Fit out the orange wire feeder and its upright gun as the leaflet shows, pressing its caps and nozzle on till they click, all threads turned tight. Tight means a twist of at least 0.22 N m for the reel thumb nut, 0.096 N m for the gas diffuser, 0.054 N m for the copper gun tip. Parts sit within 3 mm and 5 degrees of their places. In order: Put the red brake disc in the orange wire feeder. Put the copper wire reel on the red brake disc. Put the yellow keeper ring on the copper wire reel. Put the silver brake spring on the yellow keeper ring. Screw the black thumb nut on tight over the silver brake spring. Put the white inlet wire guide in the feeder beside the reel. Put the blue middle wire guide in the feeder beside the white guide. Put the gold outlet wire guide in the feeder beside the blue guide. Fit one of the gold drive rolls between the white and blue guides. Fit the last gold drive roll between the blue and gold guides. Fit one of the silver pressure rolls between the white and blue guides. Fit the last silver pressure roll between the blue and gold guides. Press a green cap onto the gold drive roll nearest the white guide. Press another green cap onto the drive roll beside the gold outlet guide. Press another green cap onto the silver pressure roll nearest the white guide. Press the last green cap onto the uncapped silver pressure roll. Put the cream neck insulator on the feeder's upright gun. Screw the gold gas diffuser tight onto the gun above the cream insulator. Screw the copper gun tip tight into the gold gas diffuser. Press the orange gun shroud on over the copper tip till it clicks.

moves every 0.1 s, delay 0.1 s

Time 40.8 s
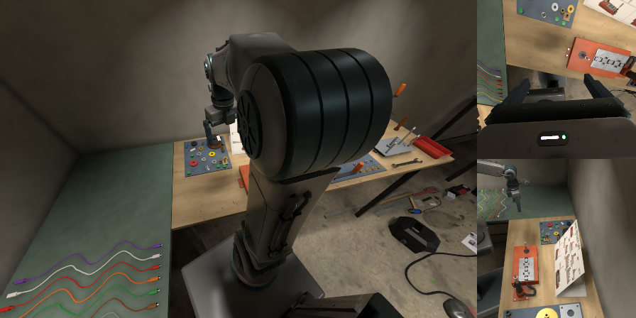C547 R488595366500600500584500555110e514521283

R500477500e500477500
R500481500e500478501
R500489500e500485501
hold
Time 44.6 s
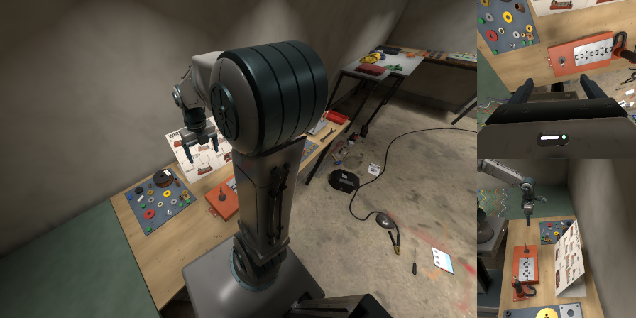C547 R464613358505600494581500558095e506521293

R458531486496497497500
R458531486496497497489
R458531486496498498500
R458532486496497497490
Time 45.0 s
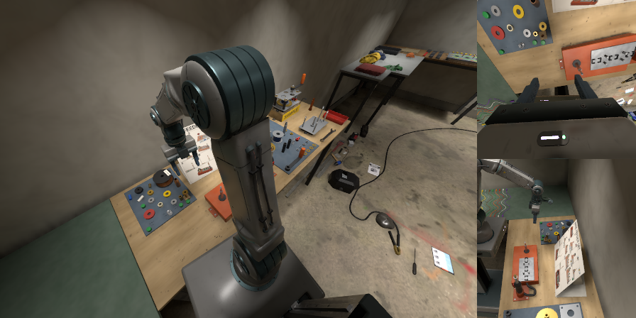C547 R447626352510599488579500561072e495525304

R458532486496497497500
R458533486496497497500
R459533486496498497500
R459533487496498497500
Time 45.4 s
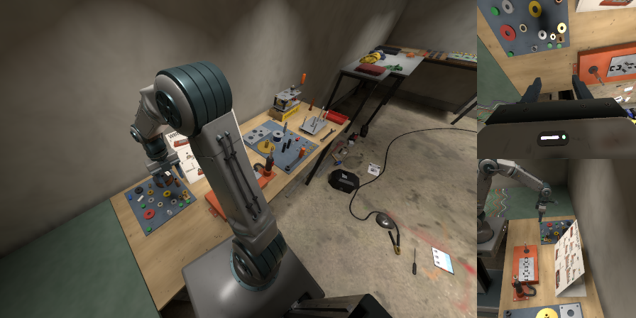C547 R430639346515597483577499564062e481532314

R459533487496497498500
R460533487496497498500
R460533486496498497500
R460534487497498497500
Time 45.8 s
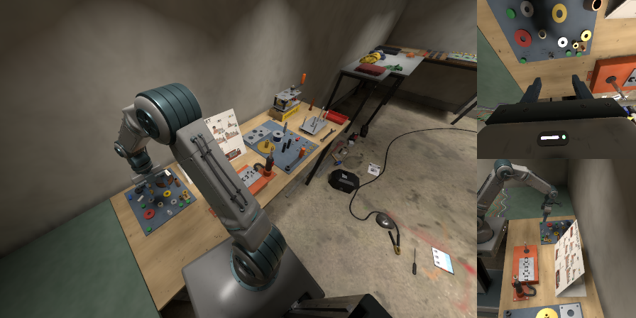C547 R414653340520596478574500567062e465544321

R461536487497498498500
R463535488497498498500
R469531490498498498500
R476526492
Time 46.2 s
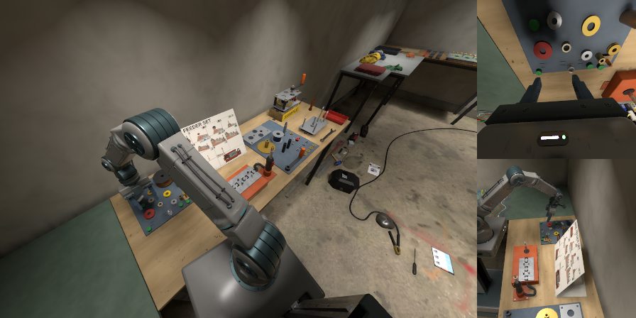C547 R398667335525593474572500569062e450559325

R485520495499499500500
R491514497
R495509499
R498505499
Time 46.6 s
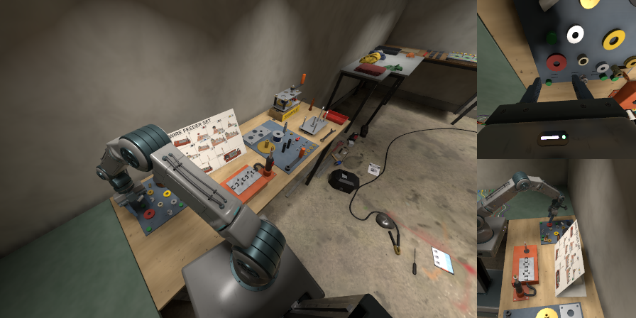C547 R391676332527593473571500570062e443569325

R500502500
R501501500
hold
R500500500
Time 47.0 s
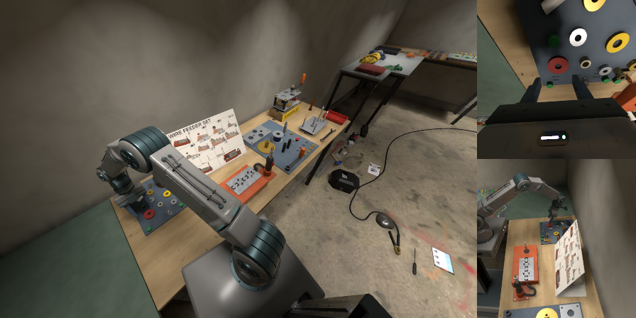C547 R390677332526593473571500570062e442570325

hold
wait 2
R502505501
R503511502
R504519502
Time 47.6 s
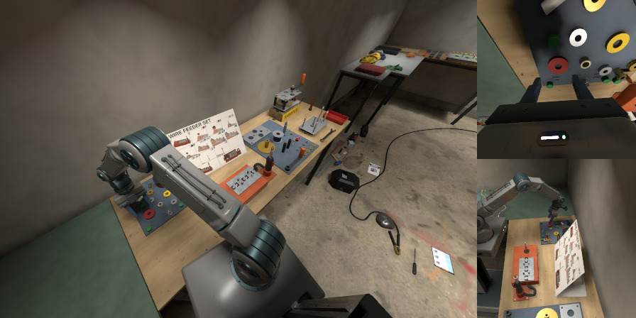C547 R390678332526593473571500570062e442571325

R503523502
R502521501
R500515501
R500508500
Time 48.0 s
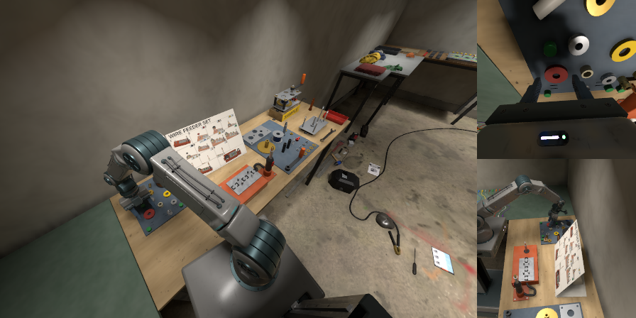C547 R392686333526593473571500570062e441575327

R500504500
R500502500
hold
R500500500501500500473
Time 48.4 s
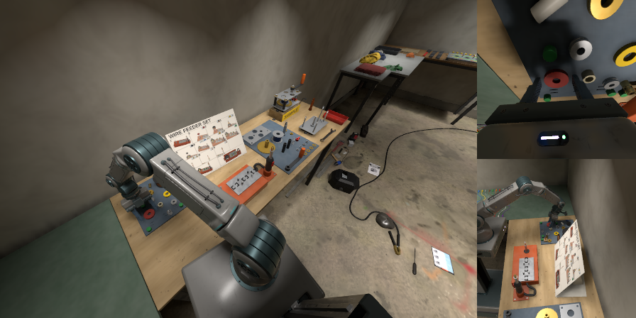C547 R392688333526593473571500570062e440577327

hold
R500499500500500500500
hold
hold
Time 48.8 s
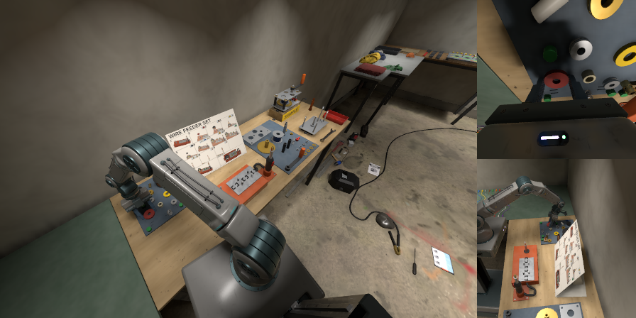C547 R392688333526593474571500570048e440576327

hold
R500493500
R502485500
R509476502
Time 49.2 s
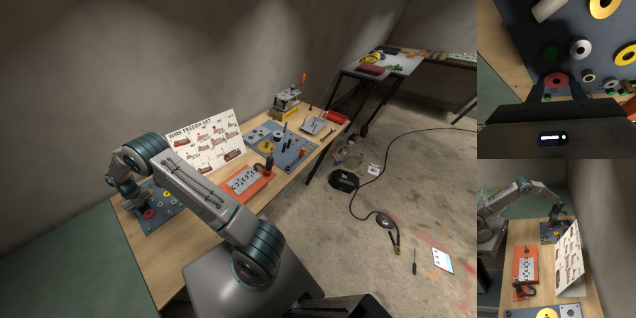C547 R392687333526593473571500570048e440576327

R519470503
R532466506
R542466508
R549468510
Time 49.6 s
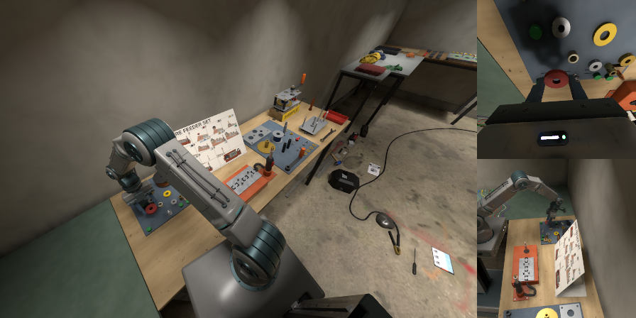C547 R401675334526593474571500570048e447565326

R551471510
R552473510
R552475510
R553476511
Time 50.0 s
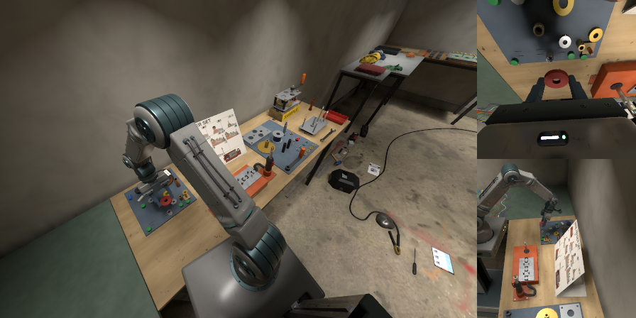C547 R421663339526593474571500570048e461550325

R554477511
R554477511
R554478511
R554479511
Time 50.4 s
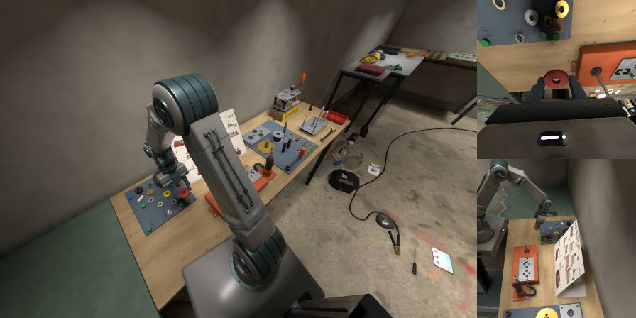C547 R442654343526593474571500570048e476538322

R554481511
R555483510
R554486510
R548491509
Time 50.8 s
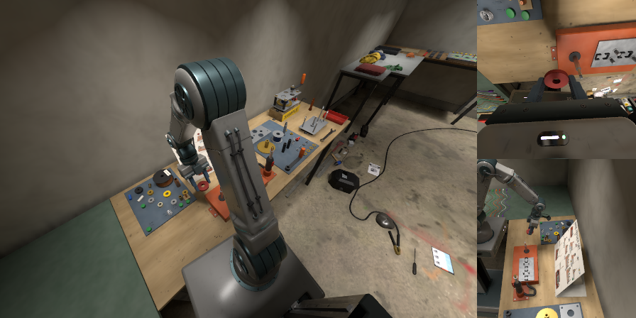C547 R464647348526593474571500570048e489531317

R538498508
R525504505
R515508503
R507507502
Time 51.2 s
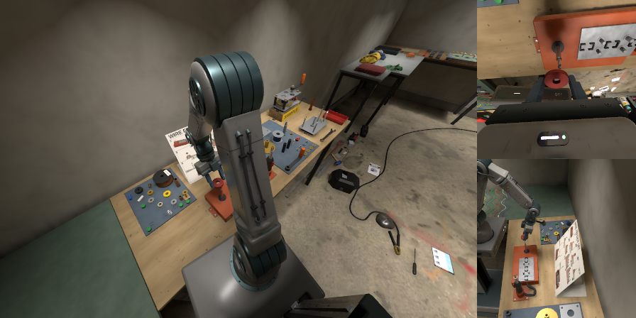C547 R478646351526593474571500570048e495528315

R503505501
R500503500
hold
hold
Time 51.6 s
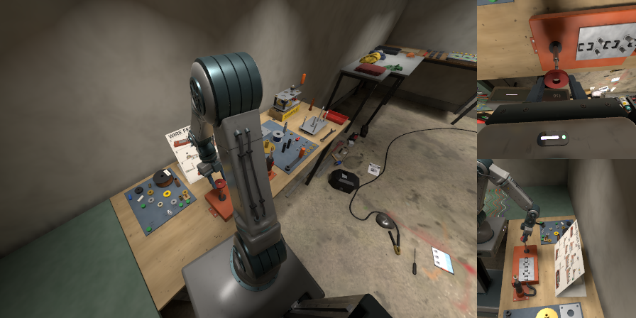C547 R479648351526593474571500570048e495529316

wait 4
R500503502500501500500
R501507503
R501514502
R500519501
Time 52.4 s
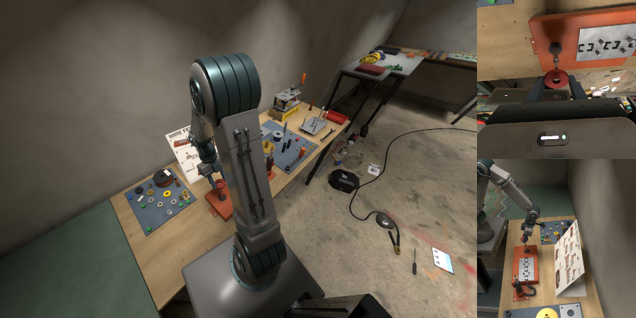C547 R479650352526593473572500570048e495529317

R500523500
R500523500
R500523500
R500522500
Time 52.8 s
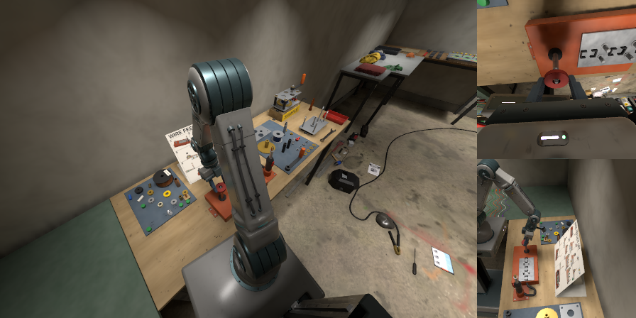C547 R480658352526593473572500570048e492533323

R500523500
R500523500
R500523500
R500522500
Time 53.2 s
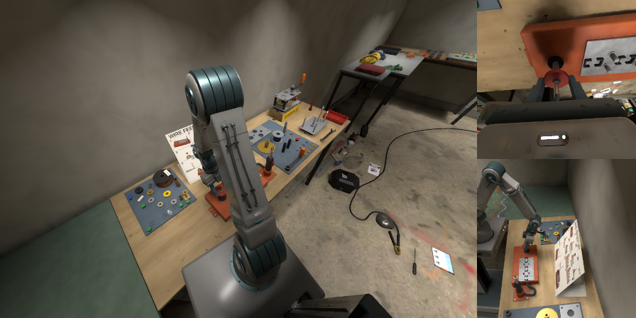C547 R480667352526593473572500570048e488537329

R500519500
R500515500
R500510500
R500508500
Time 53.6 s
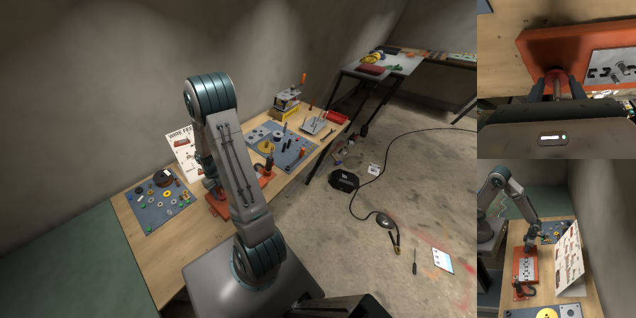C547 R479675352526593473572500570048e485542334

R500505500
R500503500
hold
hold
